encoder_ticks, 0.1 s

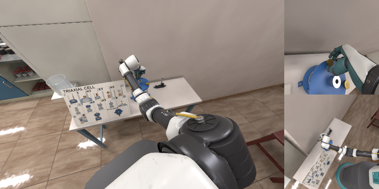R joints 40 9 72 -22 -90 50, 589 -388 193, -1 0 -100, 52 -85 -1, 27, tips 14 27 124, 24 69 125, 6 68 125, -10 40 62, -21 40 56. Torso joints 416. Base. Head -35 50. Camera 60 -47 714, 52 -37 -77, -58 -81 0
2506,2150,2867,1794,1029,2613,27,14,27,124,24,69,125,6,68,125,-10,40,62,-21,40,56,416,0,0,2048,1645,2614

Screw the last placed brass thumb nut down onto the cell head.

2449,2228,2983,2040,1095,2302,28,14,26,124,24,69,125,6,69,125,-10,40,61,-20,40,55,416,0,0,2048,1645,2614
